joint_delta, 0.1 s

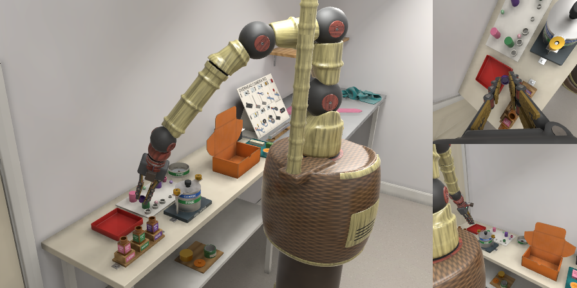R joints -61 1 87 53 -44 30 -39, 398 475 143, 43 6 -90, -61 -72 -34, 19. Torso joints 374. Base. Camera -751 1131 913, 69 -60 -40, -65 -76 1

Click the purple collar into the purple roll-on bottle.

R519563357586772520221481 B500500500
